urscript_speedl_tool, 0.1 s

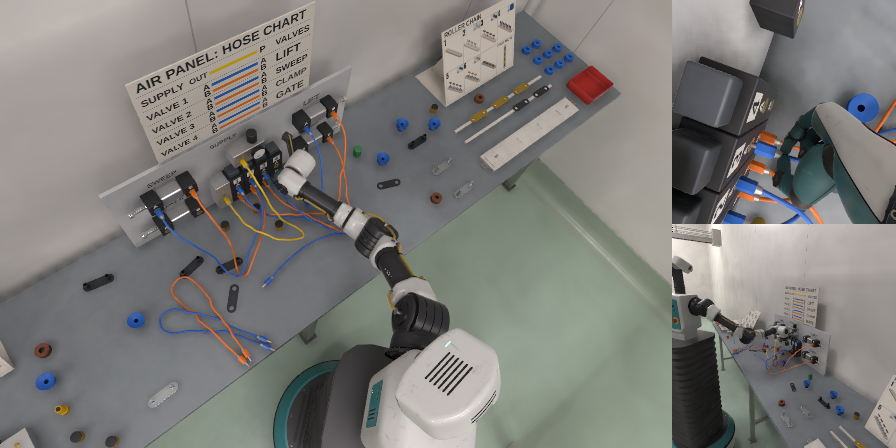R -69 1342 773, -76 65 -8, 56 71 43, 0, tips 16 37 107, 19 53 108, 7 45 62, -10 43 56, -22 42 51. Base. Camera 2301, 10 90 43, 99 -11 0

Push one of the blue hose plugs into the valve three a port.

speedl(in_tool([0.018, -0.001, 0.005, 0.00, 0.00, 0.00]), a=5)
rq_move(255)
set_thumb([0.000, 0.000, 0.000])
set_index([0.000, 0.000, 0.000])
set_middle([0.000, 0.000, 0.000])
set_ring([0.000, 0.000, 0.000])
set_little([0.000, 0.000, 0.000])
set_base([0.000, 0.000, 0.00])
